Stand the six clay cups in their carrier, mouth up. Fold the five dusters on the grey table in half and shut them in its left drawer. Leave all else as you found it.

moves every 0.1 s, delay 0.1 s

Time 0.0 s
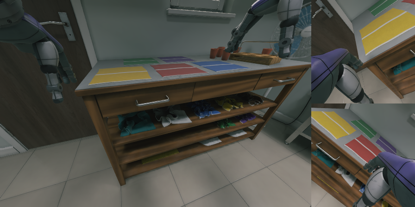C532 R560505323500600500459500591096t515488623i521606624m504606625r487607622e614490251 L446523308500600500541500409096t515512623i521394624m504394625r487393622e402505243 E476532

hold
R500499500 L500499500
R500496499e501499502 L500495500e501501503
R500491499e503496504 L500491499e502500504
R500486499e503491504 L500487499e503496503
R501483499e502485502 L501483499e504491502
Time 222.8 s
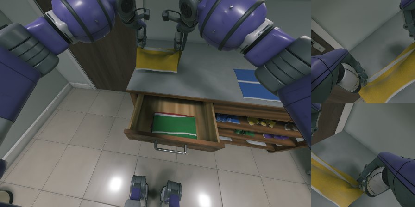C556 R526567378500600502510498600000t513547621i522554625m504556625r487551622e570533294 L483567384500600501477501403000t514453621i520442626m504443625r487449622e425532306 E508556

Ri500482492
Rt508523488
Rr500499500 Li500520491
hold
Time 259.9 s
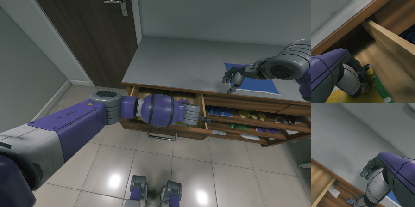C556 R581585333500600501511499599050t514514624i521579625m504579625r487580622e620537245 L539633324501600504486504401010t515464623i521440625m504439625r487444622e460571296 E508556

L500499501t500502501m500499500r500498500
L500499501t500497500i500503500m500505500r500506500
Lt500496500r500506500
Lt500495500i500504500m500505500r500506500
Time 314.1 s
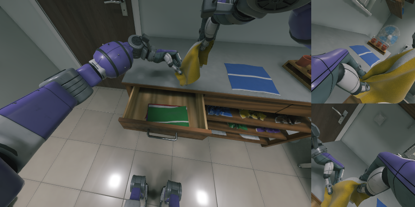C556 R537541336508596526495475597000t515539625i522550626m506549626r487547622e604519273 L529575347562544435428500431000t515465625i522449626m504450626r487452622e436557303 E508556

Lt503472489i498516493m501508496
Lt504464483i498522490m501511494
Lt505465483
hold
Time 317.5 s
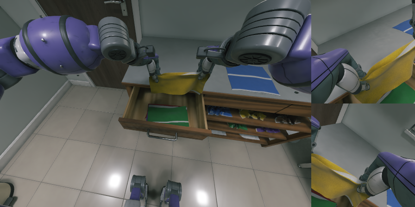C556 R541564326501600510511490599000t515539625i522550626m506549626r487547622e608529268 L501575335527596491470500405000t515463625i522450626m502452626r487453621e407533297 E508556

R499510495497502500500 L493497492504494510500
R499511495497502500500 L493497492503494510500
R498511495498501500500 L493497492503494510500
R498511495498501500500 L494496491504494511500e514489509
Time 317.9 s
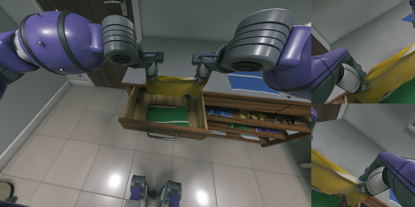C556 R540568324501600506513494599000t515539625i522550626m506549626r487547622e607531269 L498574331514599498478501402000t516463625i522450626m502452625r487453621e410531299 E508556

R499510495497502500500 L494497492504495510500e514489508
R501506496 L496498495502497507500
hold
R502501500
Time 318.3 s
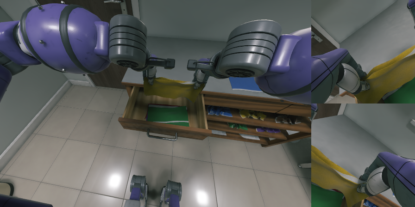C556 R539572322500600503515497599000t515539625i522550626m506549626r487547622e606532270 L496572328501600504485504401000t516463625i522450626m503452625r487453621e415527302 E508556

hold
hold
L498500501
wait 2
R503497502501499501500 L499496502500500500500
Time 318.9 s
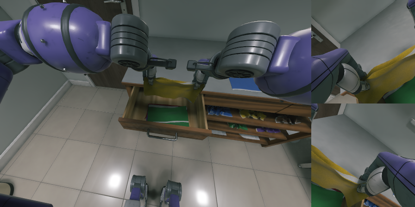C556 R539572322500600503515497599000t515539625i522550626m506549626r487547622e606532270 L496572328500600504485504401000t516463625i522450626m503452625r487453621e416526303 E508556

R503494503502499502500 L501491503501501499500
R504493504502498503500 L502488504502502499500
R504493504502498503500 L502488504502502500500
R503492504502498503500e507495492 L503487504502502500500
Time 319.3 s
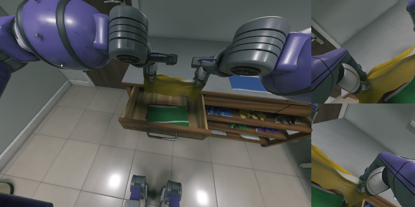C556 R539570323496600506513495599000t515539625i522550626m506549626r487547622e608532268 L497568329501600506484506402000t516463625i522450626m503452625r487453621e416525303 E508556

R503492504503499503500 L503486505502502499500
R503492504503499503500 L504485505503502499500
R502492504502498503500 L504484504503502500500
R502492505502497503500 L504484504503503500500
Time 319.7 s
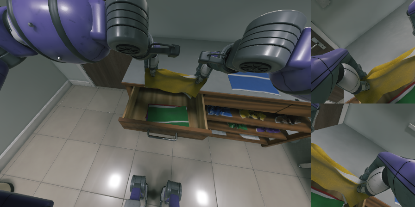C556 R540567325492599509511492599000t515539625i522550626m506549626r487547622e610531266 L498562331502599510482510402000t516463625i522450626m503452625r487453621e417523303 E508556

R502492505502498504500 L504483504503503500500
R501491505502498504500 L505481505504503500500
R501491504502497504500 L505480505504503500500
R501491505502497504500 L505480505504503500500e502489500
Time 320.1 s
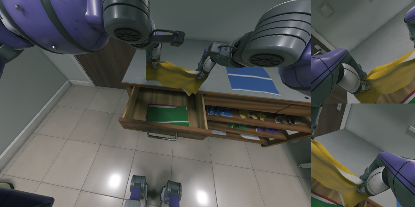C556 R540563327486598511508490599000t515539625i522550626m506549626r487547622e612531263 L500555333502599515477515404000t516463625i522450626m503452625r487453621e418520303 E508556

R500492505502498503500 L505480505504503500500e501489500
R499492505503498503500 L505479506504504500500e501490499
R499491504503498504500 L505478506504503500500e502491500
R500490505502497504500 L505475506505503500500e503487499
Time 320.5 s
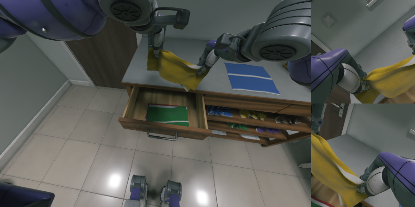C556 R540559329481597514505486599000t515539625i522550626m506549626r487547622e613530261 L502546336503598520473520406000t516463625i522450626m503452625r487453621e419516303 E508556

R500492505502497504500 L505476506505503500500
R500491506502498503500 L505475507504503500500
R499491505502498503500 L505476507504503499500
R499495503 L503485504
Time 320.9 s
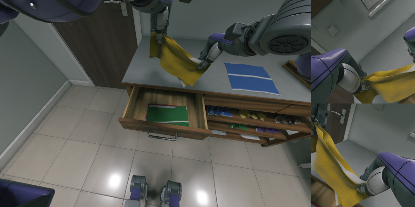C556 R539555331476596516502484599000t515539625i522550626m506549626r487547622e614530260 L504536339503596526469526409000t516463625i522450626m503452625r487453621e420511303 E508556

hold
R501500500 L500498500
hold
hold
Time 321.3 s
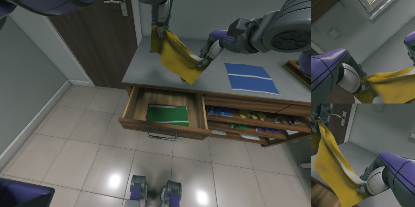C556 R539554332474595517502483599000t515539625i522550626m506549626r487547622e614530260 L505533339504596528468528409000t516463625i522450626m503452625r487453621e420510303 E508556

hold
Rt504534483i497480491m499489494r500501500
Rt502521490i498491495m499498496r500507501
Rt501498498i499509500m499513499r499517501
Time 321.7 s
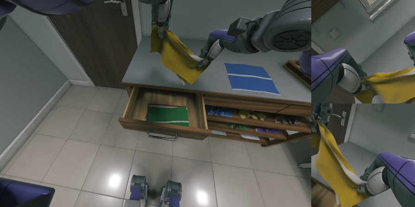C556 R539554332474595517502483599000t515539625i521550625m504549626r487547622e614530260 L505533339504596528468528409000t516463625i522450626m503452625r487453621e421510303 E508556

Rt500483500i500519501m501518500r499520500
Rt501480500i500520499m500520500r501514499
Rr501508499
Rt500495500i500506499m500506500r501506499
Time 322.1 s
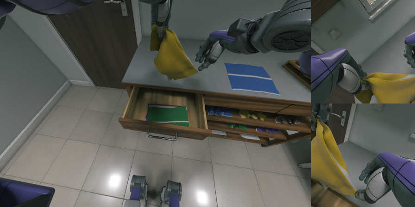C556 R539555332474595516502483599030t515524624i521569625m504569625r487568622e614530260 L505533339504596528468528409000t516463625i522450626m503452625r487453621e420510303 E508556

Ri500501500r500504500
hold
hold
hold
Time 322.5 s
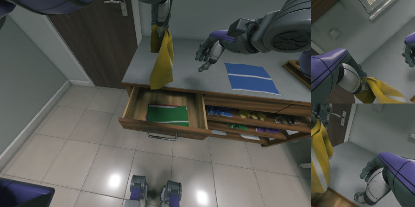C556 R539555332474595516502483599036t515521624i521572625m504572625r487572622e614530260 L505533339504596528468528409000t516463625i522450626m503452625r487453621e420510303 E508556

hold
hold
hold
R509502499499499504500r500501500
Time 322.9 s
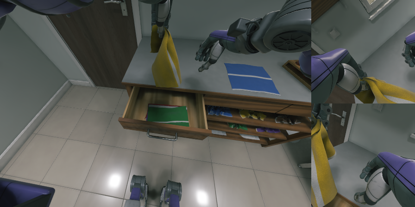C556 R539554332474595517502483599036t515522624i521572625m504572625r487572622e614530260 L505533339504596528468528409000t516463625i522450626m503452625r487453621e420510303 E508556

R519503498498499509500t500499500i500501500m500501500
R524503498498499511500r500501500
R521504499498499510500t500498500r500501500
R518505500498499510500t500499500i500501500
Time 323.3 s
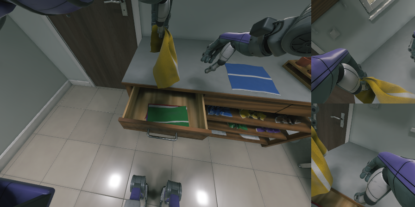C556 R546555331463592514502486599037t515521624i521573625m504573625r487573622e618531252 L505533339505596528468528409000t516463625i522450626m503452625r487453621e420510303 E508556

R515506500497499510500t500499500m500501500r500501500
R512506501497500510500t500499500r500501500
R509507502498500511500
R505508502498499511500
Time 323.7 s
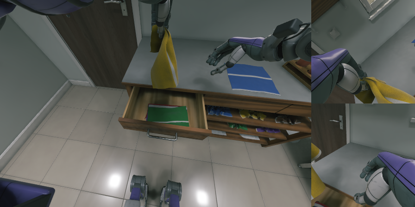C556 R551558331450586510503490599039t515520624i521574625m504574625r487574622e621532244 L505533339505596528468528409000t516463625i522450626m503452625r487453621e420510303 E508556

R503509502498499512500e502502492
R501510502499499512500e501503494
R501512503499499512500e501505495
R500514503498499512500
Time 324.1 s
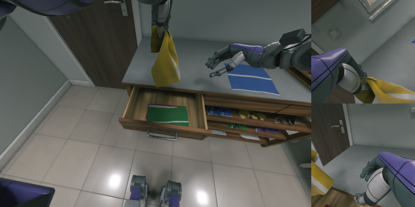C556 R552562332436577507503493600040t515519624i521574625m504574625r487575622e622533241 L505533340505596528468528409000t516463625i522450626m503452625r487453621e420510303 E508556

R500515504498499513500
R498516504499499513500 L500500500
R497517504499499512500
R495518505499499512500
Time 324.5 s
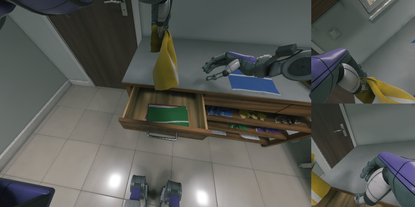C556 R551567334423564504502496600040t515519624i521574625m504574625r487575622e622537240 L505533339505596528468528409000t516463625i522450626m503452625r487453621e420510303 E508556

R494519505498500512500
R492521506498500512500
R490521506499499512500
R487523506499499513500
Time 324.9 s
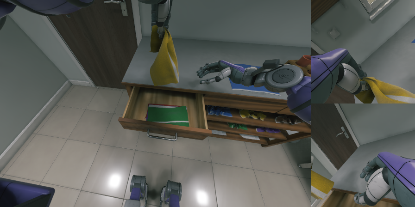C556 R548575336413550502502498600040t515519624i521574625m504574625r487575622e619545242 L505533339504596528468528409000t516463625i522450626m503452625r487453621e420510303 E508556

R486521506499500512500
R490515504499500508500
R497505502
hold
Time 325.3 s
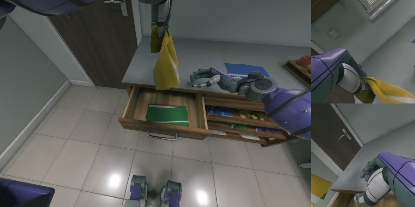C556 R543581338407537501501500600040t515519624i521574625m504574625r487575622e615556244 L505533339504596528468528409000t516463625i522450626m503452625r487453621e420510303 E508556

hold
hold
hold
hold
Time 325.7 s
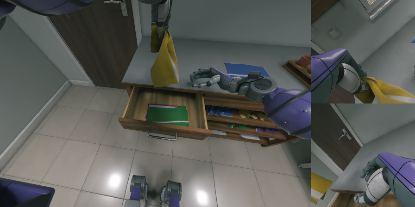C556 R543581338407537501501500600040t515519624i521574625m504574625r487575622e615556244 L505533339504596528468528409000t516463625i522450626m503452625r487453621e420510303 E508556

hold
hold
hold
hold
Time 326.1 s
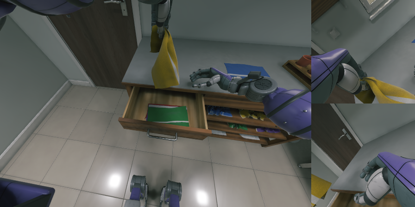C556 R543581338407537501501500600040t515519624i521574625m504574625r487575622e615556244 L505533339504596528468528409000t516463625i522450626m503452625r487453621e420510303 E508556

hold
hold
hold
hold
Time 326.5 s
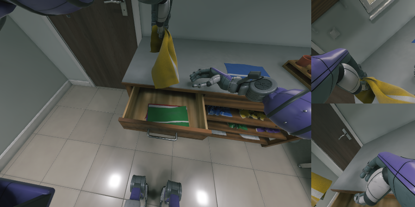C556 R543581338407537501501500600040t515519624i521574625m504574625r487575622e615556244 L505533339504596528468528409000t516463625i522450626m503452625r487453621e420510303 E508556

hold
hold
hold
hold
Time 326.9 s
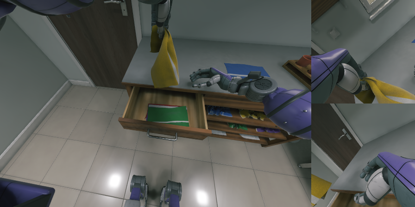C556 R543581338407537501501500600040t515519624i521574625m504574625r487575622e615556244 L505533339504596528468528409000t516463625i522450626m503452625r487453621e420510303 E508556

hold
hold
hold
hold
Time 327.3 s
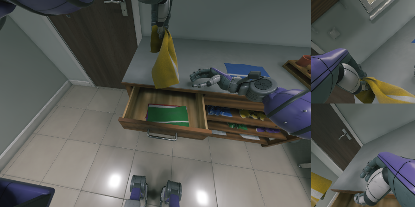C556 R543581338407537501501500600040t515519624i521574625m504574625r487575622e615556244 L505533339504596528468528409000t516463625i522450626m503452625r487453621e420510303 E508556

hold
hold
hold
hold
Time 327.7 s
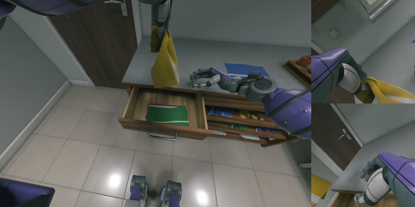C556 R543581338407537501501500600040t515519624i521574625m504574625r487575622e615556244 L505533339504596528468528409000t516463625i522450626m503452625r487453621e420510303 E508556

hold
hold
hold
hold
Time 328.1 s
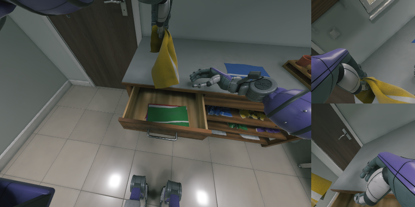C556 R543581338407537501501500600040t515519624i521574625m504574625r487575622e615556244 L505533339504596528468528409000t516463625i522450626m503452625r487453621e420510303 E508556

hold
hold
hold
hold
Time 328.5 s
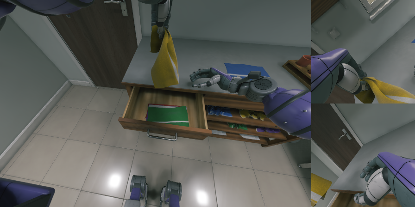C556 R543581338407537501501500600040t515519624i521574625m504574625r487575622e615556244 L505533339504596528468528409000t516463625i522450626m503452625r487453621e420510303 E508556

hold
hold
R500500503500498500500 L500500498500506501500
R500499505500495500500t500501500i500501500r500499500 L499500496500513500500
R500498507500494500500i500499500m500499500 L498500495500516500500
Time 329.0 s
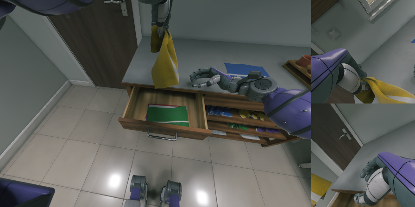C556 R543581338407537500500500600040t515519624i521574625m504574625r487575622e614556245 L505533339505596528465528410000t516463625i522450626m503452625r487453621e420510303 E508556

R500498507500495500500 L499500495500517500500
R501499506500495501500t500505499i500498500r500499500 L500499495500517500500
R501499505500495501500t500501500m500498500r500499500 L500500495500517500500e485505492
R500499505500495500500t500504500i500499500m500499500 L500500495500516499500e485505492
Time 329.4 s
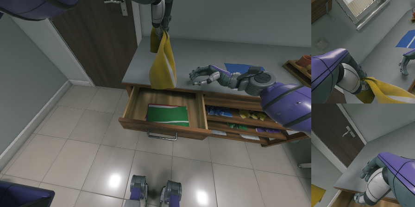C556 R543581341407537492492500600037t515521624i521573625m504573625r487574622e612558249 L505533337511596526445528421000t516463625i522450626m503453625r487453621e413513300 E508556

R499498505500495500500t500499500m500499500r500499500e495498512 L500500495500516499500e488505493
R500498505500495501500 L500499495500516500500
R500498505500495501500t500499500i500499500m500499500r500499500 L501500495499517500500
R500500504500495500500t500504500 L501501495499517500500
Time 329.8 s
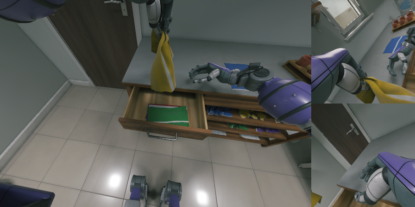C556 R543580342408536485484500599035t515522624i521572625m504572625r487572622e609558254 L505533335517596523428528437000t516463625i522450626m503453625r487453621e408515297 E508556

R500499504500494500500t500501500m500499500r500499500 L501500496500516500500
R499498503500494501500t500503500i500499500m500499500 L501500495500516500500
R499498503500495501500t501507499i500496500m500497500r500499500 L501500495500516500500
R499499502500495500500t500501500i500501500m500499500 L501500495500517500500
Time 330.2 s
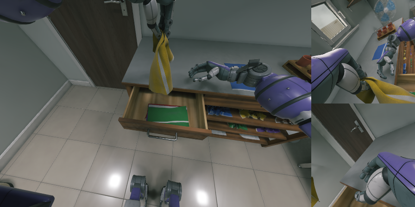C556 R543579344409535478476500597032t515524624i521571625m504571625r487571622e606559258 L506533332522596518415528455000t516463625i522450626m503453625r487453621e406518296 E508556

R499499502500495500500t500498500i500500501m500499500r500499500 L502500495500517500500
R499499502500495500500 L502500495500517500500
R499499502500495501500i500499500r500499500 L502500495500517500500
R498499502499495501500 L502500495500517500500e505505504
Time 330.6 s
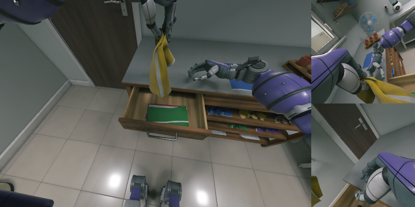C556 R543579344411535471469500595030t515525624i521570626m504569625r487570622e604559262 L507533330525596512407528477000t516463625i522450626m503453625r487453621e407521297 E508556

R497498501499495500500 L502501495500517500500t504465483e507504505
R496498501500495500500 L503500495500517500500e511504507
R496499501500495500500t500499500 L503500495500516500500e513505508
R495499501500496501500t500503500i500497500m500499500 L503500495500516500500e512504507
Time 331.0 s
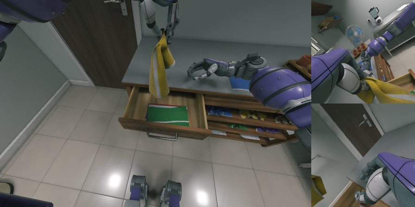C556 R542578344413534465462500593030t515525624i521569625m504569625r487570622e601558266 L508533328528596505404528501000t516463625i522450626m503453625r487453621e410523299 E508556

R494500500500496501500t500501500i500499500r500499500 L503501495499517500500
R492498500500495500500t500504500i500498500m500499500 L504500495500517500500
R491499501499495500500t500499500i500501500 L504501495500517501500
R491498501500496500500 L504499495500516500500
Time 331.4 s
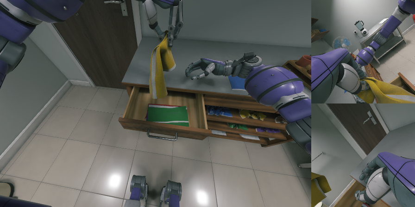C556 R539578344415533459456500590027t515526624i521568625m504568625r487569622e597558270 L509534325528596498407528524000t516463625i522450626m503453625r487453621e416525303 E508556

R490499500500496501500t500499500i500501500 L505500495500517500500
R490499500500495501500 L505500495500517500500
R489499500499495500500i500499500m500499500r500499500 L506500495500516501500
R489499500500496500500t500503500i500497500 L506500495500516501500
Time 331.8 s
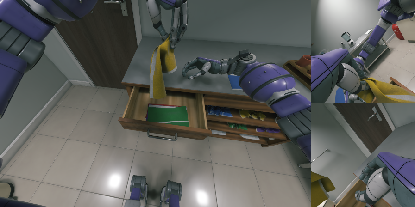C556 R535577344418532453450500587028t515526624i521568625m504568625r487569622e594558273 L511533323527596492416528546000t516463625i522450626m503454625r487453621e424526306 E508556

R488499499500496500500t500500501i500499500 L506500494500517500500e520496506
R488499499500496501500 L506500494500517500500
R487498499500495501500t499500500i500499500r500499500 L506500494500516500500
R488499499500495500500t500501500i500499500 L506500495500516501500
